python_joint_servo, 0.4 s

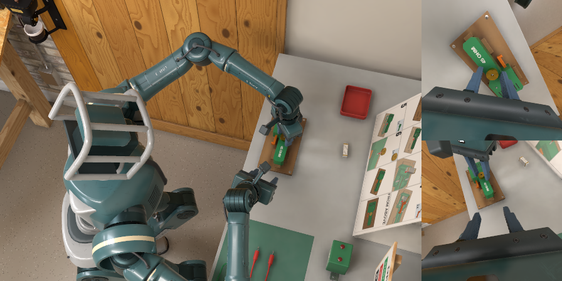R joints 83 46 -66 123 -103 68 26, 450 -48 109, 44 56 -70, 79 -61 1, 50. L joints 113 18 -112 71 -64 85 63, 541 98 57, -2 0 -100, -26 97 1, 38. Torso joints 253. Base. Camera 312 -677 1532, 0 48 -88, 98 -15 -8
right.servo_j([1.456, 0.796, -1.157, 2.155, -1.802, 1.178, 0.459])
right.gripper.move(0.050)
left.servo_j([1.967, 0.314, -1.954, 1.239, -1.116, 1.482, 1.092])
left.gripper.move(0.038)
torso.move(0.253)
base.move(0.000, 0.000, 0.000)

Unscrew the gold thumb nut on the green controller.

right.servo_j([1.453, 0.797, -1.159, 2.156, -1.804, 1.176, 0.459])
left.servo_j([1.914, 0.325, -1.868, 1.230, -1.186, 1.534, 0.245])
torso.move(0.254)
